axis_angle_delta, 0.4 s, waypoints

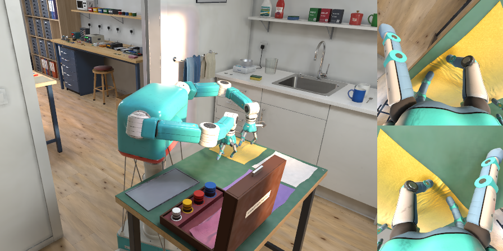R 392 115 14, -1 1 -100, -92 38 1, 41, tips 0 -27 124, 94 0 111, 0 27 124, -97 0 108. L 479 317 14, 0 0 -100, 92 -38 0, 39, tips 0 25 124, 92 0 112, 0 -28 124, -96 0 109. Base. Camera 638 -1372 847, -28 87 -41, 95 32 2

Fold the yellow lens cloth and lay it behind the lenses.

right position: -0.7 0.2 -0.4; rotation: -0.99 0.14 0.10 0.2; gripper: 1.1; thumb: 0.0 1.2 -0.4; index: -0.4 0.0 0.3; middle: 0.0 -1.8 -0.6; ring: 0.7 0.0 0.5
left position: -0.8 0.4 -0.4; rotation: 0.00 0.98 0.17 0.3; gripper: 1.0; thumb: 0.0 -1.2 -0.5; index: -0.3 0.0 0.2; middle: 0.0 1.8 -0.6; ring: 0.6 0.0 0.5
base: 0.0 0.0 0.0
